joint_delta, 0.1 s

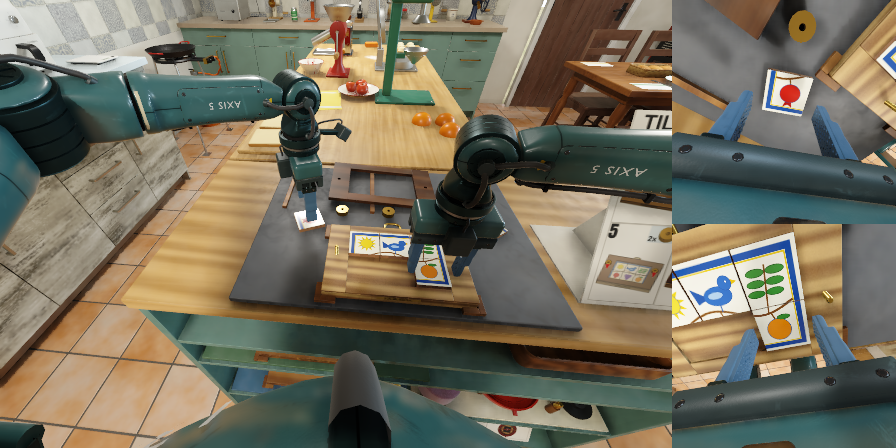R joints 101 43 -99 117 -84 84 -105, 391 -142 53, 0 1 -100, -3 -100 -1, 63. L joints 102 21 -104 77 -77 83 -15, 532 90 61, 0 -1 -100, -94 -35 0, 69. Torso joints 372. Base. Camera 112 5 404, 72 4 -69, 6 -100 0

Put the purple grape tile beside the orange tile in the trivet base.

R535509507484536520500500 B500500500
